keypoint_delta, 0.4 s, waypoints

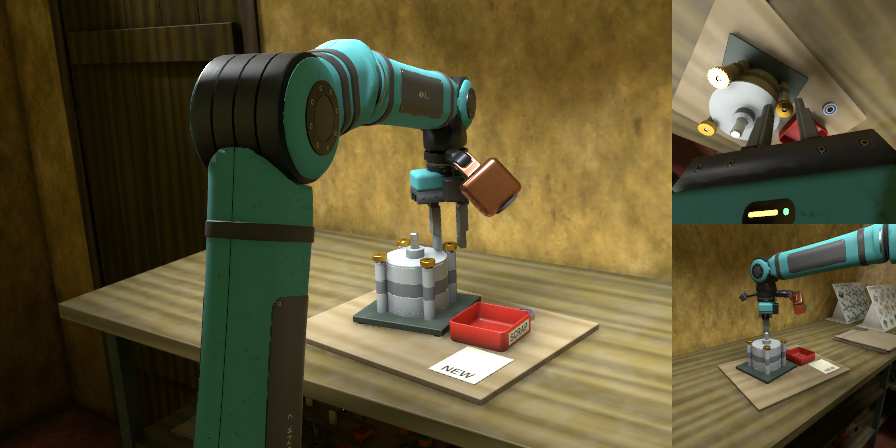R 158 382 1251, 0 100 0, 99 -1 17, 30. Camera 509, -2 26 96, 100 7 0

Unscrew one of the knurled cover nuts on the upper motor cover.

R501501500499499522497500477
